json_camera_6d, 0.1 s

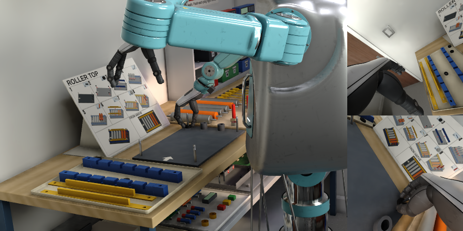R 51 31 2163, 7 96 26, -98 3 17, 18, tips 14 28 125, 21 61 126, 4 62 126. L -92 -89 1457, 8 96 26, 98 -3 -17, 96, tips 15 12 123, 21 -106 124, 4 -106 125. Base. Camera 623, -8 -96 -26
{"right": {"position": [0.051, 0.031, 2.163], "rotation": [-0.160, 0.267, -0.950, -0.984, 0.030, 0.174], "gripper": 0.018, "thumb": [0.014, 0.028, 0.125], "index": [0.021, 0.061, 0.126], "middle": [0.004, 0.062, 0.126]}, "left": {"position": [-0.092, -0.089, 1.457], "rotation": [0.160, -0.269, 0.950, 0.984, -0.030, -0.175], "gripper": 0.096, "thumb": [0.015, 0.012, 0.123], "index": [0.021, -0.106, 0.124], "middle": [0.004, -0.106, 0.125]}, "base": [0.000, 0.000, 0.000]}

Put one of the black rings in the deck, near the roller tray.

{"right": {"position": [0.052, 0.032, 2.163], "rotation": [-0.160, 0.267, -0.950, -0.984, 0.030, 0.174], "gripper": 0.004, "thumb": [0.014, 0.033, 0.124], "index": [0.021, 0.059, 0.125], "middle": [0.004, 0.060, 0.124]}, "left": {"position": [-0.092, -0.089, 1.457], "rotation": [0.160, -0.268, 0.950, 0.984, -0.030, -0.174], "gripper": 0.096, "thumb": [0.015, 0.012, 0.123], "index": [0.021, -0.106, 0.124], "middle": [0.004, -0.106, 0.125]}, "base": [0.000, 0.000, 0.000]}
